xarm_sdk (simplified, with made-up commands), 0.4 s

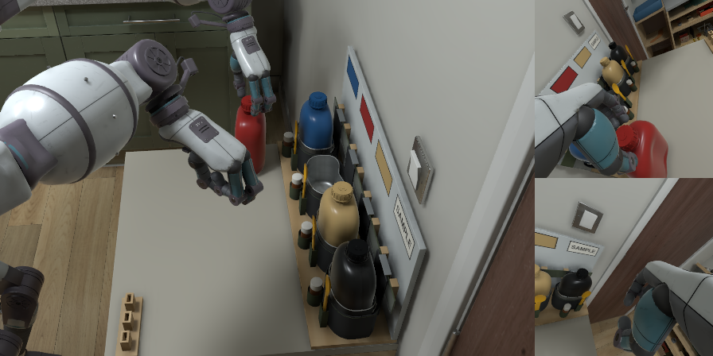R 733 -156 365, 12 -9 -99, 82 -55 15, 11, tips 24 36 133, 26 80 136, 9 54 93. L 740 323 210, 0 0 -100, -60 80 0, 58, tips 21 -19 153, 34 -97 154, 9 -97 154. Base. Camera 816 -847 1102, -2 71 -70, 100 4 1
right.set_servo_cartesian([732.8, -155.5, 364.8, 171.6, 0.4, 55.9])
right.set_gripper_position(75)
right.move_thumb(23.8, 36.3, 133.1)
right.move_index(26.3, 80.0, 135.7)
right.move_middle(8.9, 54.4, 93.0)
left.set_servo_cartesian([740.3, 322.9, 209.8, 179.8, 0.1, -143.5])
left.set_gripper_position(412)
left.move_thumb(21.3, -18.7, 153.2)
left.move_index(34.2, -96.8, 154.3)
left.move_middle(8.7, -96.9, 154.1)
base.move(0.0, 0.0, 0.0)

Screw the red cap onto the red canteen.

right.set_servo_cartesian([733.0, -155.6, 364.6, 171.6, 0.4, 55.9])
right.set_gripper_position(78)
right.move_thumb(23.8, 36.4, 133.0)
right.move_index(26.3, 80.1, 135.6)
right.move_middle(8.9, 54.4, 93.1)
left.set_servo_cartesian([740.3, 321.4, 210.8, 180.3, 0.4, -111.6])
left.set_gripper_position(411)
left.move_thumb(21.4, -18.8, 153.4)
left.move_index(34.2, -96.7, 154.3)
left.move_middle(8.7, -97.0, 154.0)
